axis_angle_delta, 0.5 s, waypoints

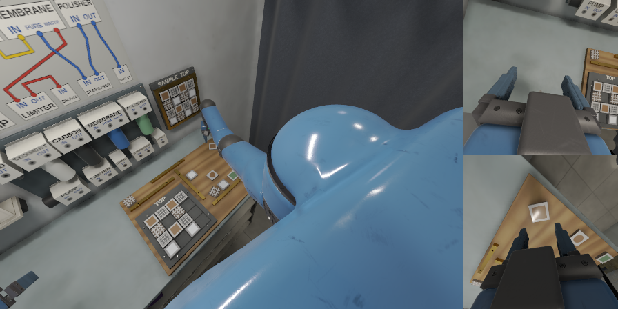R 640 -489 104, 0 1 -100, -67 -74 0, 56. L 492 330 269, 60 0 -80, 0 -100 0, 94. Base. Camera 83 -57 820, 43 -46 -78, -73 -68 0

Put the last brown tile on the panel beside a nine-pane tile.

right position: 0.4 -0.5 0.1; rotation: 0.00 0.03 1.00 0.5
left position: 0.0 0.0 0.0
base: 0.0 0.0 0.0
